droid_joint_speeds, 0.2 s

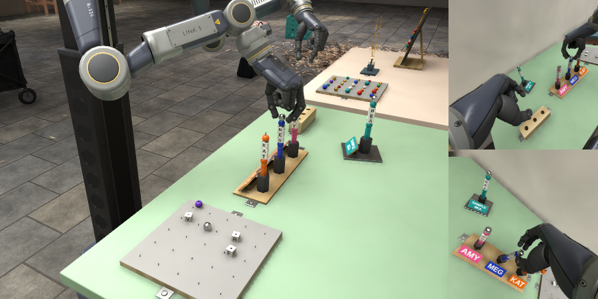R joints 16 36 -65 89 6 -79 48, 521 -19 148, 0 0 -100, 100 6 0, 20, tips 15 29 124, 24 64 125, 6 64 126, -10 40 66, -21 39 60. L joints 68 24 -35 95 62 -92 -30, 451 302 205, 1 -41 -91, -93 33 -15, 18, tips 15 -23 124, 15 -71 126, 6 -43 74, -10 -40 66, -21 -39 59. Torso joints 704. Base. Camera 824 -792 487, -45 76 -47, 86 51 0

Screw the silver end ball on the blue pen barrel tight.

[0.01, -0.02, -0.01, 0.02, -0.03, -0.02, 0.01, 0.88, 0.000, 0.010, 0.003, -0.001, -0.016, 0.001, 0.000, -0.018, 0.000, 0.000, 0.000, 0.000, 0.000, 0.000, 0.000, 0.00, 0.00, 0.00, 0.00, 0.00, 0.00, 0.00, 0.81, 0.000, 0.000, 0.000, 0.000, 0.000, 0.000, 0.000, 0.000, 0.000, 0.000, 0.000, 0.000, 0.000, 0.000, 0.000, 0.000, 0.000, 0.000, 0.00]
